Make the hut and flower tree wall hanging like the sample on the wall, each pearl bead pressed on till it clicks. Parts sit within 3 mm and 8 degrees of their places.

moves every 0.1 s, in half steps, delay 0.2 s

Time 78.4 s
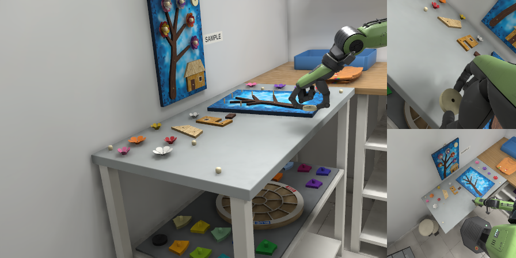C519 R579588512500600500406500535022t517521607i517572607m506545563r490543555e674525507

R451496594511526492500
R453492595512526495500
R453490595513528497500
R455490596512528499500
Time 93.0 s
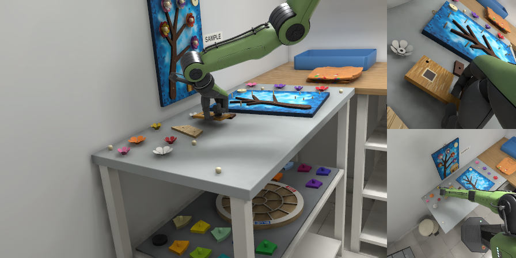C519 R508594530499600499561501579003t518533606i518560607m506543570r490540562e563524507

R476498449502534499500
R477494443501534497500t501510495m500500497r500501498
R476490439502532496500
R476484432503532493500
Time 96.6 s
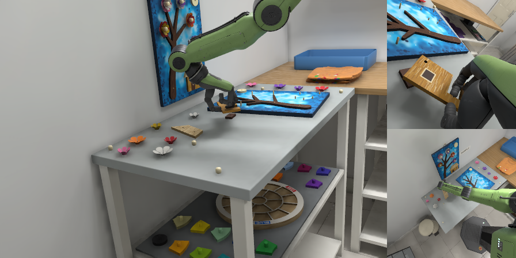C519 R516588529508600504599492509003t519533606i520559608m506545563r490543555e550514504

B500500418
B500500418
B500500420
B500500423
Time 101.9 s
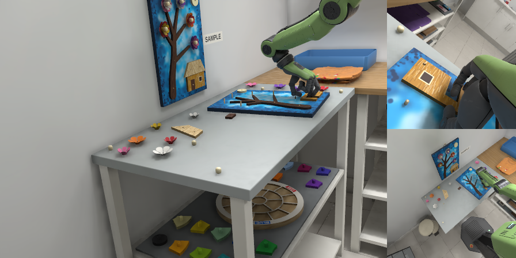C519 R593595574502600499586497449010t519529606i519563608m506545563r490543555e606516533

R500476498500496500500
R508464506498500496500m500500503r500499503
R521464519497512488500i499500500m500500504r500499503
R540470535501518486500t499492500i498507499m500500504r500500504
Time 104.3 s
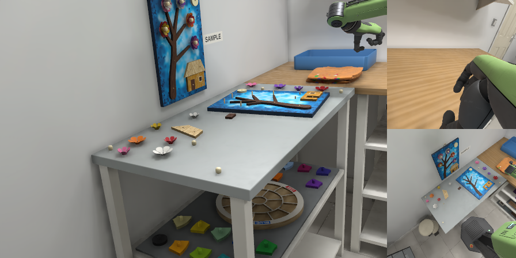C519 R662561603527590534596471499020t517522606i517572608m506544574r490540566e675508534

R502500504492466494500
R498504502490466493500
R496508500490468493500
R496510500490468493500
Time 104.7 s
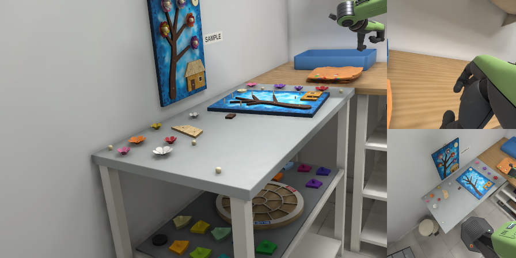C519 R664559604523590536590466528020t517522606i517572608m506544574r490540566e682502533

R494514498488466495500
R492516496488466495500
R493520492488468495500
R493522490486468495500
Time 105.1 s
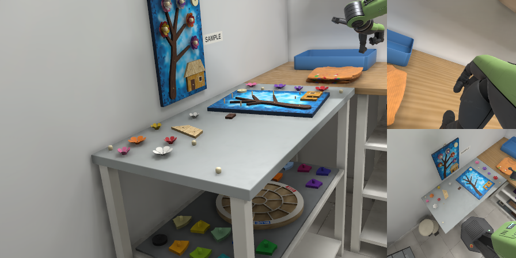C519 R663562604519592534578465552020t517522606i517572608m506544574r490540566e688497532

R491524489486468495500
R491526487486468497500
R493528486486468499500
R493530482486466499500
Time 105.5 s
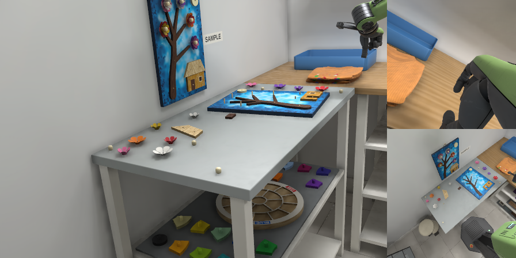C519 R661566602514595529562469572020t517522606i517572608m506544574r490540566e691493532

R493530480484466499500
R495530478484468499500
R497532476484470499500
R500534474484468499500
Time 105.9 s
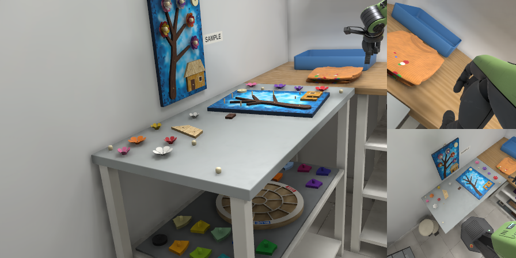C519 R659572599509597522545476586020t517522606i517572608m506544574r490540566e695488531

R502534470484468501500
R504532468484468503500
R504532466484468503500
R506530464484468503500
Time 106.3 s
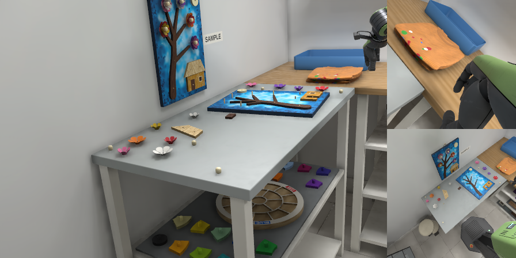C519 R659579592506599512520488597020t517522606i517572608m506544574r490540566e697485530

R510530461484470503500
R508522468488476503500
R505510484
hold
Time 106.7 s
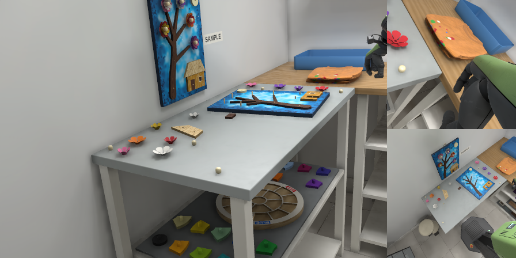C519 R660586584502600501497500600020t517522606i517572608m506544574r490540566e699483529

hold
hold
B500500505
B500500513
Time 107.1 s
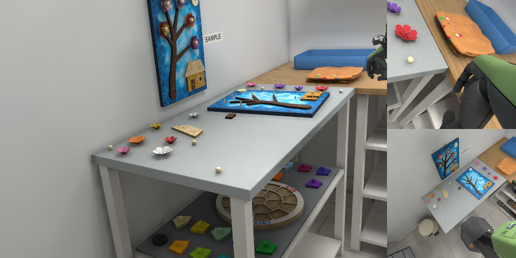C519 R661587582501600498492502600020t517522606i517572608m506544574r490540566e700482529

B500500524
B500500534
R496500500 B500500543
R496498500500498500500 B500500551
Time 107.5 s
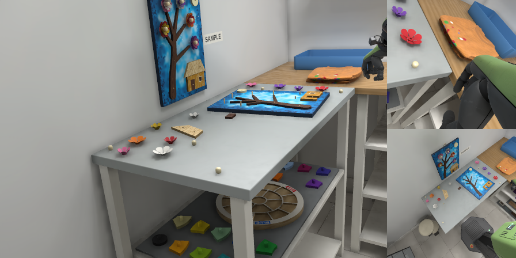C519 R656587584501600498488502599020t517522606i517572608m506544574r490540566e696482531

B500500558
B500500565
B500500570
R498500499 B500500575
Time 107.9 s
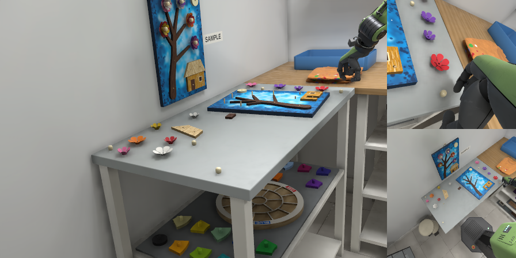C519 R634587587502600498473502596020t517522606i517572608m506544574r490540566e682482541

B500500579
B500500581
B500500583
B500500583
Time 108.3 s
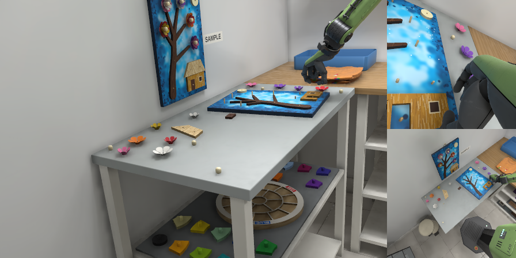C519 R601587586502600499453502588020t517522606i517572608m506544574r490540566e658482552

B500500583
B500500580
B500500576
B500500571
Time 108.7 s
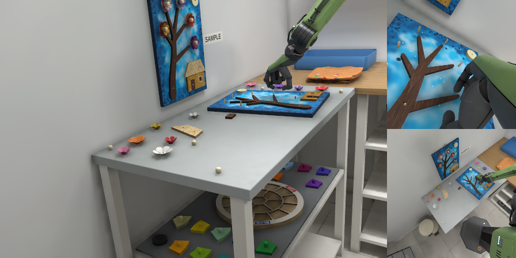C519 R566587577502600499433502574020t517522606i517572608m506544574r490540566e630482558

B500500566
B500500559
B500500551
B500500543
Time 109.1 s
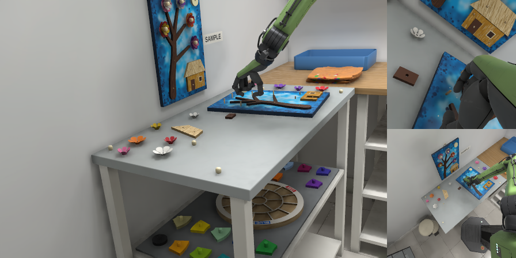C519 R541587564502600500420502560020t517522606i517572608m506544574r490540566e604482557

R503500501 B500500535
B500500525
B500500515
R501500502
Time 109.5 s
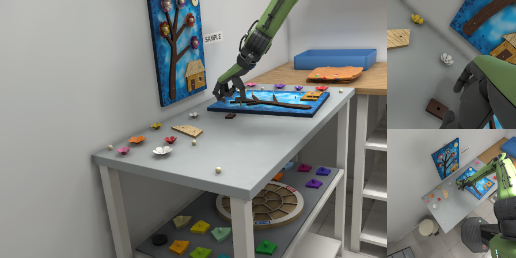C519 R522587549503600500412502547020t517522606i517572608m506544574r490540566e589482553

hold
hold
hold
R499500498500502500500
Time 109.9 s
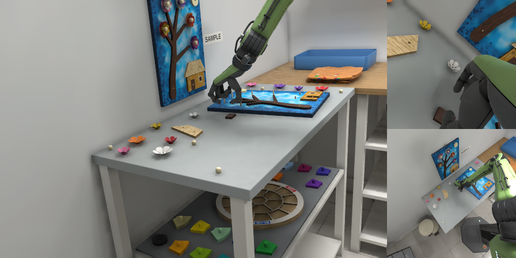C519 R520587547503600500410502544020t517522606i517572608m506544574r490540566e585482552

hold
hold
R501502502
R509512509500502500500
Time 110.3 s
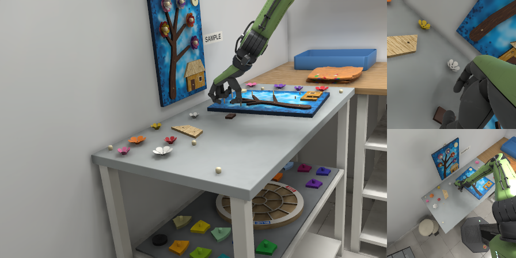C519 R520587547502600500411502545020t517522606i517572608m506544574r490540566e586482552

R517526518
R515536519498502501500
R510540515
R506538506
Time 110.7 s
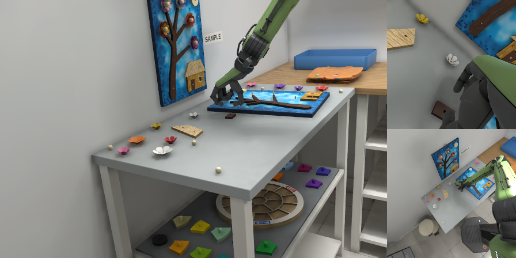C519 R522591550503600500411503546020t517522606i517572608m506544574r490540566e588485551

R503532501501498502500
R499524498
R498516501t500504500i500496500
R498508501t501505500i501495500
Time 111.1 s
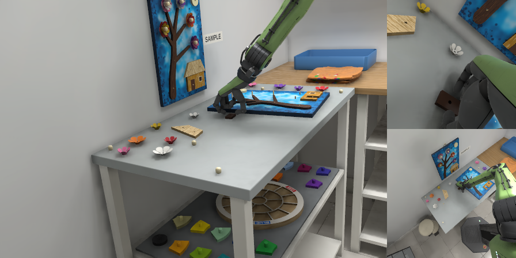C519 R523598551502600499411502546020t517522606i517572608m506544574r490540566e593495547

R500504500i501495500
Ri501495500
Rt500501500i500495500
Rt500502500i500495500
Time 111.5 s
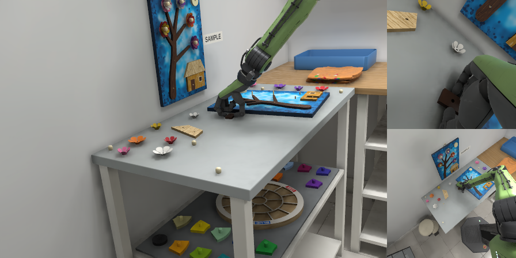C519 R523601551501600499411501546013t518526606i518567608m506544574r490540566e594498545

Ri500499500
Rt500502499i501497498
Rt500505497i501494496m500500497r500500497
R500498500500502500500t500508496i501491495
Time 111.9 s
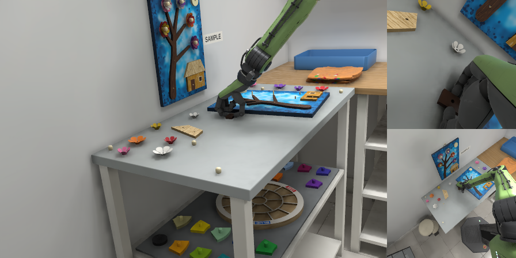C519 R523600551501600499411501546011t517527607i518564608m506544574r490540566e594498545

R500490500500510500500t500507497m500500497r500500497
R499478498500518500500t501508497i502489496m500500497r500500497
R495466496501524502500m500500497
R493460490502528504500m500500497r500500497
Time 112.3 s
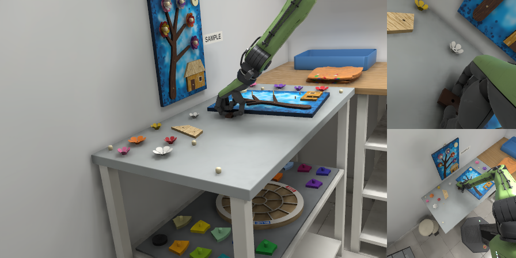C519 R523599551501600499413501550010t518529606i518564608m506544571r490541563e594497545

R492468489505532504500
R492482484505532504500m500500497r500501497
R491492480503532505500
R490494476503532505500
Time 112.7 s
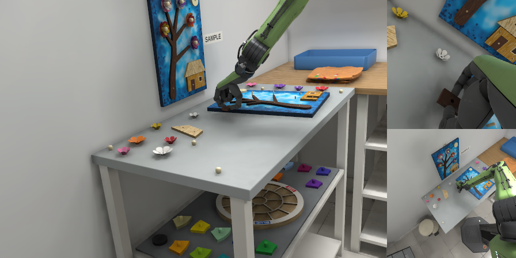C519 R521592549499600501426498567010t519529607i518563608m507544567r490541559e591492548

R490496473502532504500t499509496m500501497r500501498
R493496470501532502500
R495496464501532502500
R496494462500532500500
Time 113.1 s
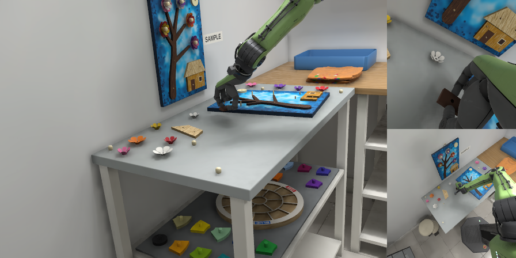C519 R519591545496600503442495581010t519529607i518563608m507544565r490542557e592500544

R497494456499532498500
R497492452497532499500
R499490446496532497500
R501488445495530496500
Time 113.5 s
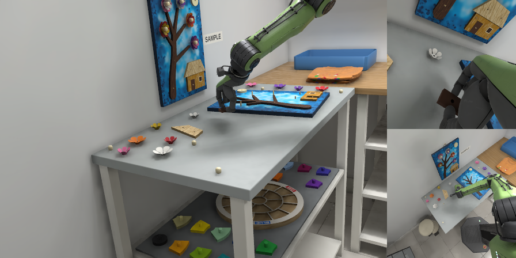C519 R518590536497600504465495594010t518529607i518563609m507545563r490542556e591509536

R499492464498518496500
R500498487499506498500
hold
hold
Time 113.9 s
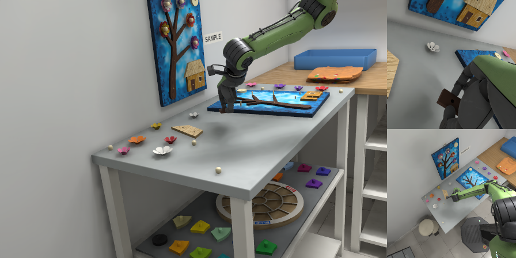C519 R518588527499600502482498598010t518529607i518563609m507545563r490542556e589517528

hold
B500500494
B500500483
B500500469
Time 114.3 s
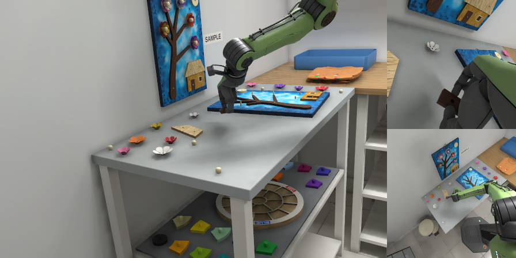C519 R518588527500600502482498598010t518529607i518563609m507545563r490542556e589517528

B500500457
B500500447
R503500501 B500500438
B500500431
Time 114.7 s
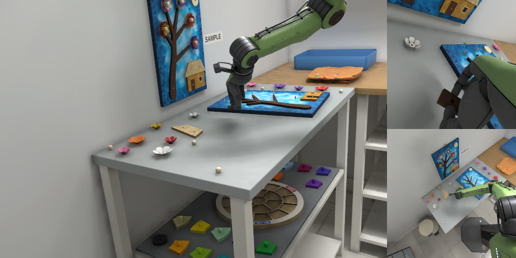C519 R526588535500600502490498599010t518529607i518563609m507545563r490542556e596517531

B500500426
R501498502 B500500423
B500500422
B500500422
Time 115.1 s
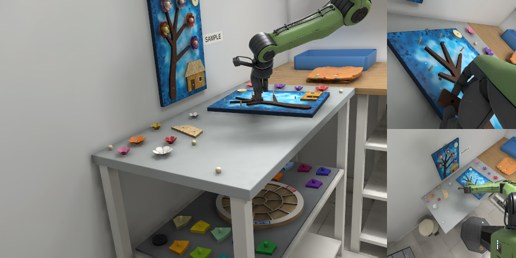C519 R550588554500600502512498599010t518529607i518563609m507545563r490542556e615517534

R500500500500502500500 B500500425
B500500430
B500500438
R498498499 B500500447
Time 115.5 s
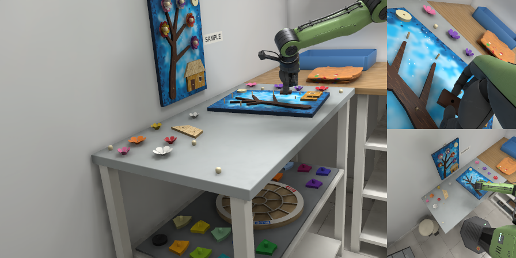C519 R578588567501600502535498594010t518529607i518563609m507545563r490542556e637517533

B500500457
B500500468
R498500499 B500500480
R498500499500498500500
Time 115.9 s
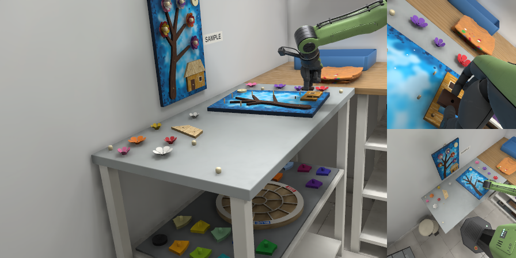C519 R598588572501600502549498587010t518529607i518563609m507545563r490542556e652517529

hold
R497498501
hold
hold
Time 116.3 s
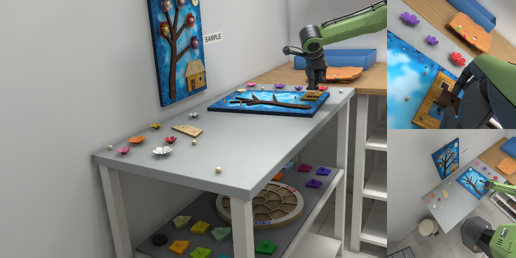C519 R600588573501600502550498587010t518529607i518563609m507545563r490542556e655517528

R501502498
R499514491497498503500
R499524487496498505500
R500524489496498505500
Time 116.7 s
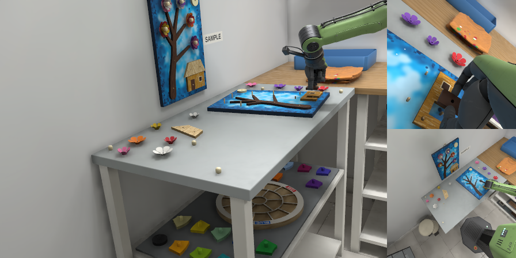C519 R600588573501600502550498587010t518529607i518563609m507545563r490542556e655517528

R500520496497500503500
hold
hold
R500500500
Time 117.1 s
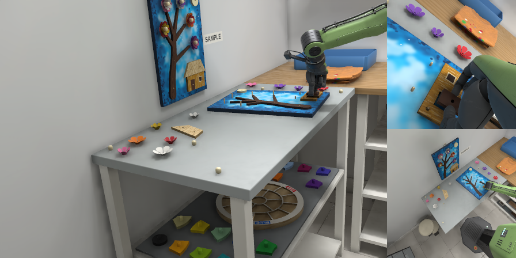C519 R600593571498600499549502587010t518529607i518563609m507545563r490542556e655519526

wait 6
R502502501
R500504500
R500506500e500508500
R498506499e500510500
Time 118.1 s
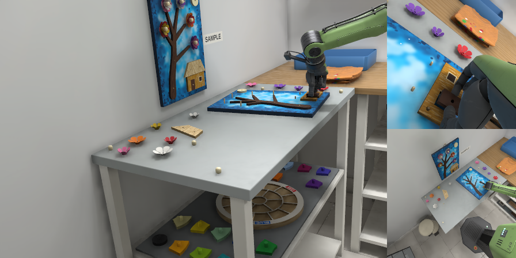C519 R600594571498600499549502587010t518529607i518563609m507545563r490542556e655519526

R501506498e502510501
hold
R500502500
hold
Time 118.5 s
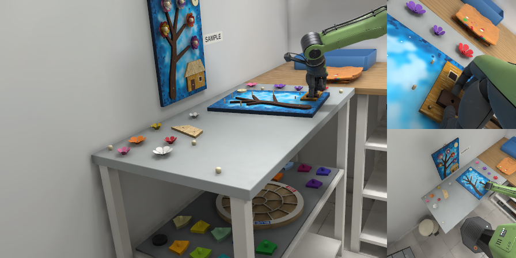C519 R600595571498600499549502587010t518529607i518563609m507545563r490542556e655520526

hold
R500502500t500505498i501493497
Rt500501500i500499500
Rt500499500i500501500
Rt500497500i500503500
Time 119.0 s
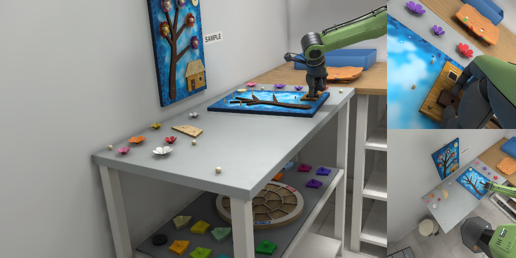C519 R600595571498600499549502587010t518529607i518563608m507545563r490542556e655521526

Rt500496500i500504500
Rt499494500i499508500m500500502r500499502
Rt499497499i499508500m500499506r500499505
Rt499499499m500498507r500499505
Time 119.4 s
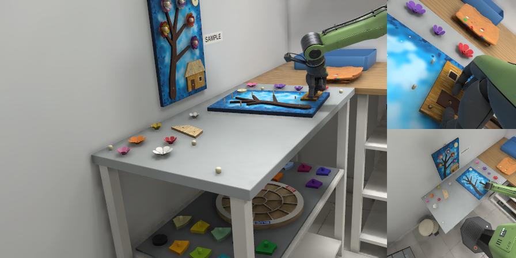C519 R600595571498600499549502587015t518525607i518565608m507545563r490542556e655521526

Ri499504500m500499507r500499506
Rm500500505r500499505
Rm500501504r500499504
hold
